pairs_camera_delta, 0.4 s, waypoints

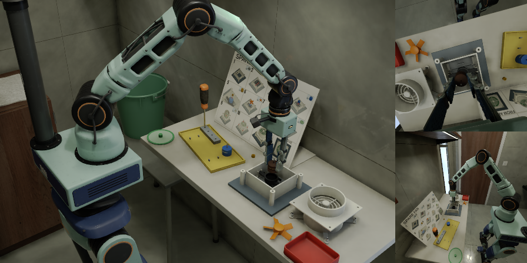R 243 95 1414, 1 84 54, -63 -41 66, 35. Base. Camera 955, 0 -84 -54

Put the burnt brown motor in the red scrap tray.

position x=+33 y=+74 z=-121 rotation rx=+0.0 ry=-0.1 rz=+0.2 grip=-35 | base forward=+0 left=+0 turn_left=+0.0
